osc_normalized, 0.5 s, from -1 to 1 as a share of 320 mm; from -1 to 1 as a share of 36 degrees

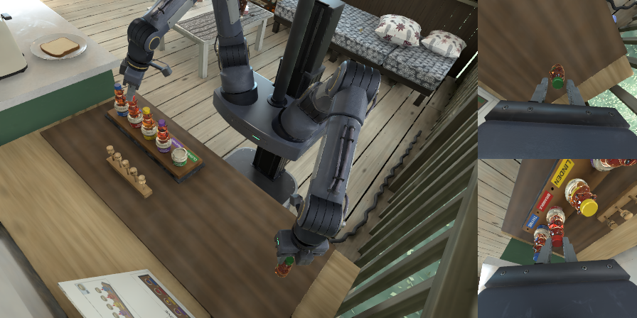R 495 -265 958, 20 -23 -95, 75 66 0, 21. L 534 441 884, 0 0 -100, -72 70 0, 38. Base. Camera 888 457 1577, -55 -35 -75, -66 74 13

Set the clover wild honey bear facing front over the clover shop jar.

[0.000, -0.001, -0.013, 0.000, 0.000, 0.000, 0.72, 0.000, 0.001, -0.007, -0.001, 0.004, 0.000, 0.70, 0.000, 0.000, 0.000]
